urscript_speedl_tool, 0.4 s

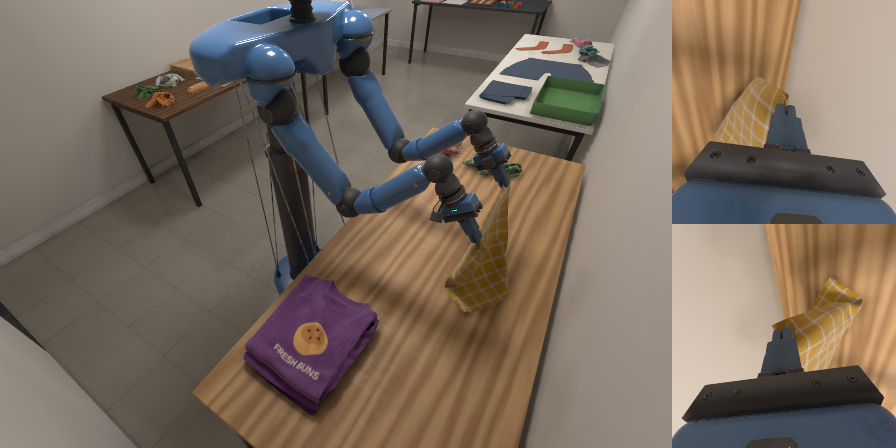R 361 686 666, 52 78 -34, -65 62 44, 2. L 523 686 905, 51 78 -35, 65 -62 -44, 3. Base. Camera 1798, -3 68 73, 100 4 0

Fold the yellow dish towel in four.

speedl(in_tool([0.000, 0.000, 0.000, 0.00, 0.00, 0.00]), a=5) # right
rq_move(255) # right
speedl(in_tool([0.000, 0.000, 0.000, 0.00, 0.00, 0.00]), a=5) # left
rq_move(255) # left
set_base([-0.002, 0.241, -0.002])
